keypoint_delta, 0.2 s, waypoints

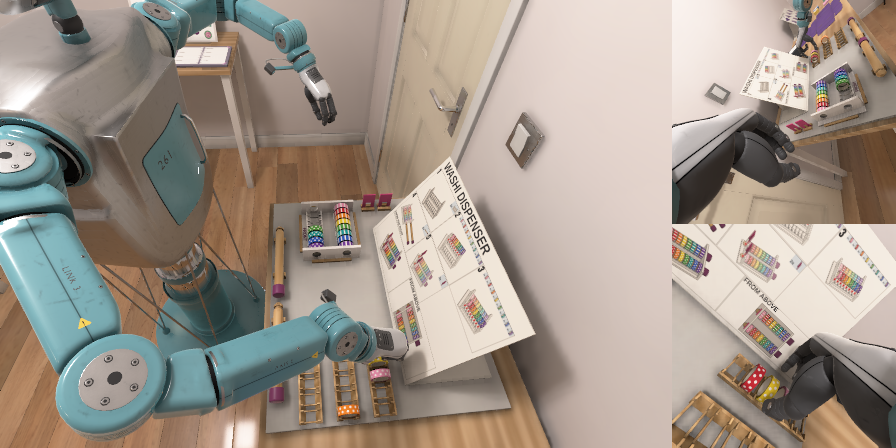R 117 693 215, 0 100 0, 100 0 10, 32, tips 15 14 124, 15 79 126, 7 43 74. L -19 545 837, 17 99 2, -64 9 76, 16, tips 16 -31 124, 23 -62 125, 6 -62 125. Base. Camera 760, 3 78 63, 100 -4 0

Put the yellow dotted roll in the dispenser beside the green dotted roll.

R500503500495500499504499500t500500500i500501500m500500500 L500500500497501504503500497t500500500i501500500m500500500 B500500500
